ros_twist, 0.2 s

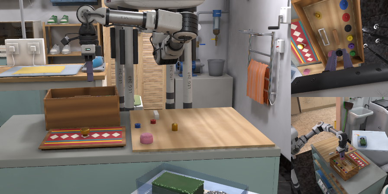R 541 -391 166, 0 0 -100, -99 15 1, 18. Base. Camera 1835 -526 390, -94 25 -23, 26 97 -2

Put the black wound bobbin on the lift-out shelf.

twist: {linear: {x: -0.160, y: -0.128, z: -0.063}, angular: {x: 0.01, y: 0.00, z: 0.11}}
gripper: {position: 0.000}
cmd_vel: {linear: {x: 0.000, y: 0.000}, angular: {z: 0.00}}
